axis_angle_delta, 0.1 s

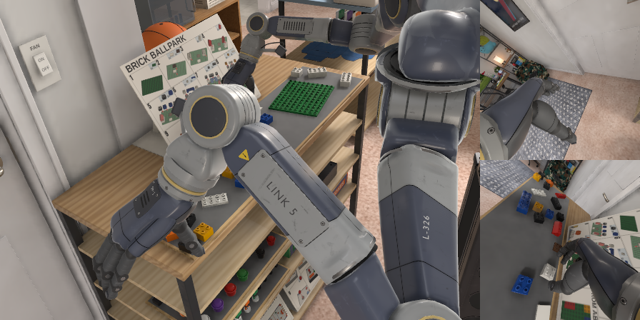R 518 -355 71, 0 0 -100, 49 87 0, 49, tips 15 12 125, 22 83 127, 6 69 121, -10 40 66, -21 39 60. L 401 410 296, 0 0 -100, -82 -57 0, 96, tips 15 12 123, 21 -106 124, 4 -106 125, -13 -107 122, -28 -104 102. Base. Camera 144 747 755, 27 -75 -60, -96 -28 -9

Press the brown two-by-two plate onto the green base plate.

right position: 0.0 0.0 0.0; gripper: 6.7; thumb: 0.0 -2.3 -0.2; index: -0.6 2.2 -0.3; middle: 0.0 -2.6 -4.1; ring: 0.0 0.0 0.0; little: 0.0 0.0 0.0
left position: 0.0 0.0 0.0
base: 0.0 0.0 0.0
